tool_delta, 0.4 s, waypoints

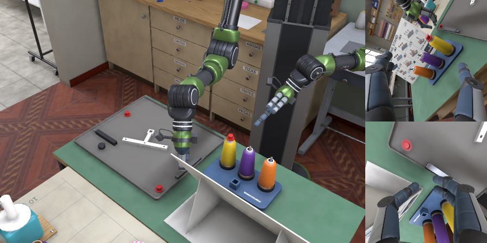R 0 863 842, 1 100 9, 6 -9 99, 28, tips 0 -23 145, 12 22 146, -12 22 146. L 283 788 993, -68 28 -68, -13 86 50, 126, tips 0 75 145, 12 -74 147, -12 -74 147. Base. Camera 1787, 0 63 77, 100 0 0

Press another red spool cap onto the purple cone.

R579457553501499521500t500500500i500500500m500499500 L500500500i500500500m500500500 B500500500
